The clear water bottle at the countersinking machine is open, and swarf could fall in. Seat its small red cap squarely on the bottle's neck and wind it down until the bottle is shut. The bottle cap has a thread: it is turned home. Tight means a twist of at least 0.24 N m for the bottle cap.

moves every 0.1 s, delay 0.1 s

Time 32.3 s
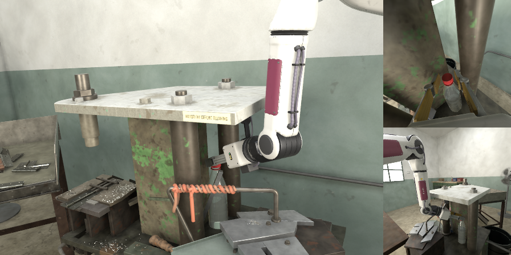C514 R513581464453542578585500552043

R501500501500476500500
R502500500500475500500
R502500500499475500500
R501501501499475500500
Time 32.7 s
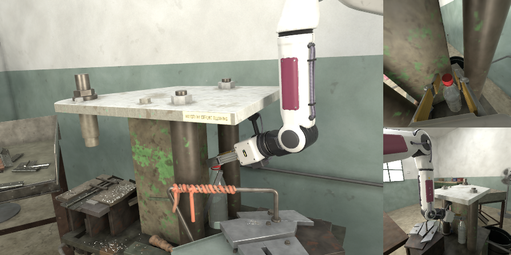C514 R513581464434542562568499573043

R501500501499475501500
R501500502500474501500
R501500502500474501500
R501500502500474500500
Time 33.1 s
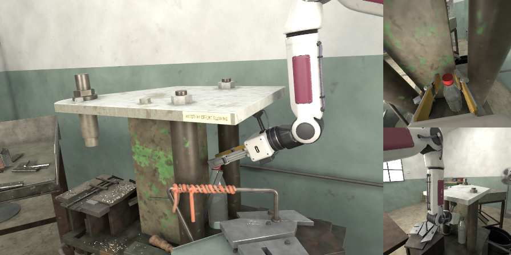C514 R513581464419542541545500589043

R501500501500479500500
R501500501500486500500
hold
hold
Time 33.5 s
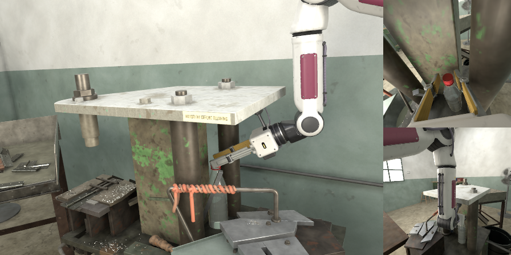C514 R513581465412542522524500597043

hold
hold
R500500500500500500460
R500500500500500500460
R500500500500500500460
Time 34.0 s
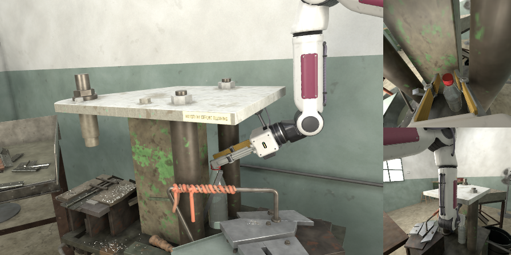C514 R514581465412542521523500597043

R500500500500500500462
hold
hold
R501502500500501499500
